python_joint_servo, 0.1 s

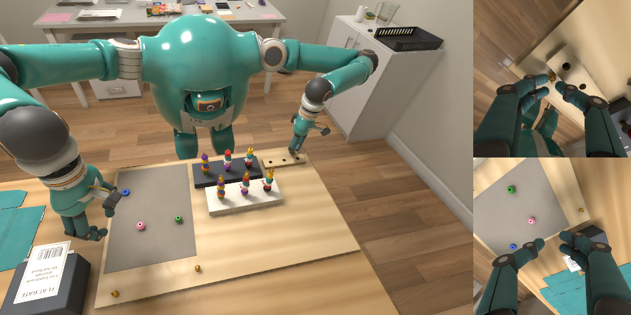R joints 126 76 -85 87 107 -93 67, 560 -282 173, 0 0 -100, 89 -46 0, 22, tips 0 -21 146, 12 19 147, -12 19 147. L joints 48 90 -17 142 -86 89 20, 328 272 39, -2 -7 -100, 70 -71 4, 9, tips 0 13 144, 12 -13 146, -12 -12 146. Torso joints 379. Base. Camera 840 -95 622, -65 20 -74, 25 97 5
right.servo_j([2.193, 1.321, -1.489, 1.525, 1.865, -1.631, 1.162])
right.gripper.move(0.022)
right.move_thumb(0.000, -0.021, 0.146)
right.move_index(0.012, 0.019, 0.147)
right.move_middle(-0.012, 0.019, 0.147)
left.servo_j([0.841, 1.569, -0.289, 2.471, -1.498, 1.558, 0.353])
left.gripper.move(0.009)
left.move_thumb(0.000, 0.013, 0.144)
left.move_index(0.012, -0.013, 0.146)
left.move_middle(-0.012, -0.012, 0.146)
torso.move(0.379)
base.move(0.000, 0.000, 0.000)

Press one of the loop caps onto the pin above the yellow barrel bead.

right.servo_j([2.193, 1.321, -1.489, 1.524, 1.865, -1.631, 1.161])
right.move_thumb(0.000, -0.020, 0.146)
left.servo_j([0.887, 1.545, -0.316, 2.473, -1.501, 1.605, 0.284])
left.gripper.move(0.013)
left.move_thumb(0.000, 0.016, 0.145)
left.move_index(0.012, -0.014, 0.147)
left.move_middle(-0.012, -0.015, 0.147)
